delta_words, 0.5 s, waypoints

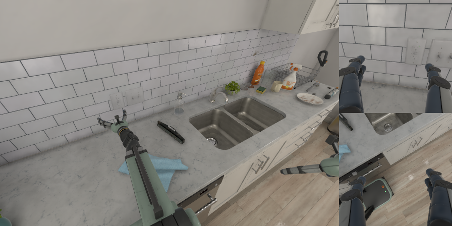R 457 456 282, -2 90 43, 100 1 3, 126, tips 0 -75 146, 12 74 147, -12 74 147. L -333 553 694, -60 0 80, 80 0 60, 126, tips 0 75 145, 12 -74 147, -12 -74 147. Camera 1685, 0 61 79, 100 0 0

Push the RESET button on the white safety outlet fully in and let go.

done
